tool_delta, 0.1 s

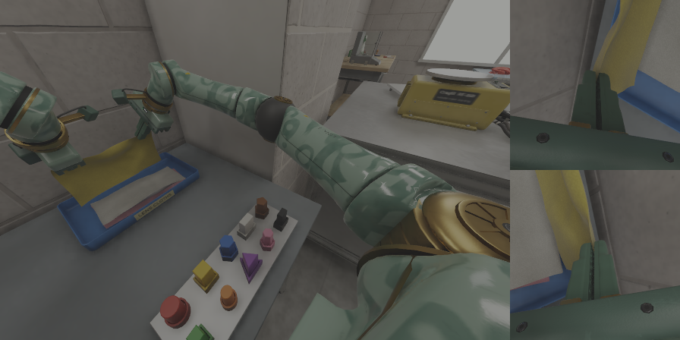R -352 248 475, -67 74 6, -64 -61 46, 2. L -455 252 330, -49 79 37, 64 61 -46, 2. Base. Camera 417, 0 63 77, 100 0 0

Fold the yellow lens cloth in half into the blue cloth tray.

R489509515496501499498 L504491518504501500498 B500500500
